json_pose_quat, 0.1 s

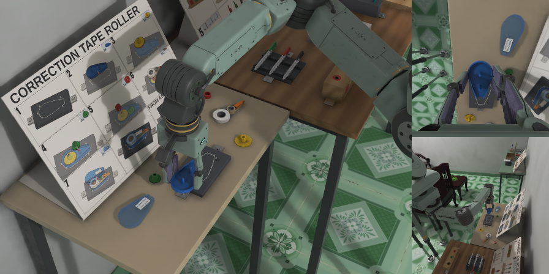R 585 313 854, 1 1 -100, 98 20 1, 49. Camera 61 898 1755, 44 -55 -71, -78 -62 -1
{"arm": {"position": [0.585, 0.313, 0.854], "rotation": [0.001, 0.634, 0.773, 0.005], "gripper": 0.049}}

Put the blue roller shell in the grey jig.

{"arm": {"position": [0.597, 0.268, 0.848], "rotation": [0.000, 0.647, 0.762, 0.000], "gripper": 0.047}}
